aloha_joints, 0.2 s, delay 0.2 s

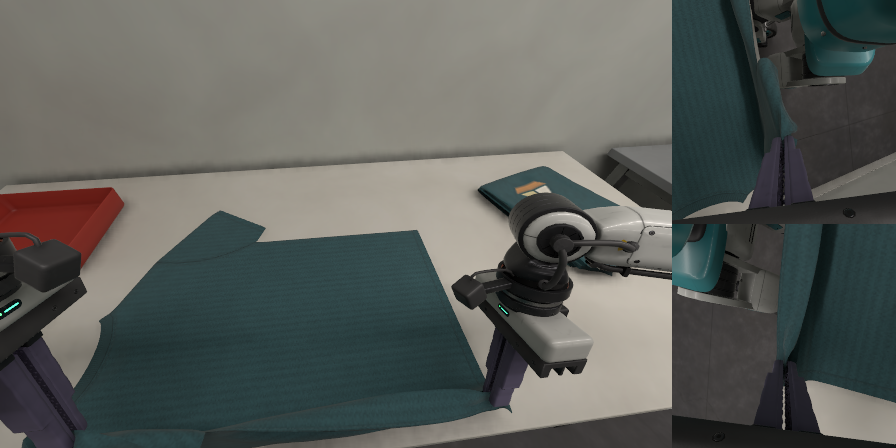R joints 89 58 -100 129 -77 91 -26, 249 -230 868, -37 -3 -93, 92 9 -37, 4. L joints 107 77 -94 140 -57 102 -18, 190 272 974, -37 -4 -93, -92 -9 37, 3. Torso joints 335. Base. Head 0 45. Camera 151 0 1306, 71 0 -71, 0 -100 0
[1.867, 1.348, -1.644, 2.444, -0.997, 1.789, -0.311, 0.02, 1.551, 1.020, -1.741, 2.248, -1.352, 1.594, -0.452, 0.03, 0.335, 0.000, 0.000, 0.000, 0.001, 0.786]

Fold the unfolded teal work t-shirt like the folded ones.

[1.868, 1.388, -1.635, 2.489, -0.980, 1.794, -0.292, 0.01, 1.546, 1.025, -1.741, 2.286, -1.356, 1.590, -0.431, 0.00, 0.335, 0.013, 0.000, -0.007, 0.000, 0.786]
